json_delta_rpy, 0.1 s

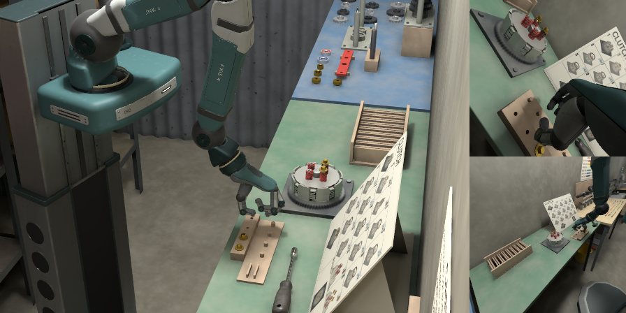R 412 102 49, 10 -17 -98, 86 51 0, 10, tips 18 29 107, 18 65 108, 7 44 74. Base. Camera 1182 -1097 1041, -50 71 -50, 83 56 -2

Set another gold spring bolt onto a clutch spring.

{"arm": {"position": {"x": -2.3, "y": -12.8, "z": -4.1}, "rotation": {"roll": -0.2, "pitch": 0.0, "yaw": -1.9}}}
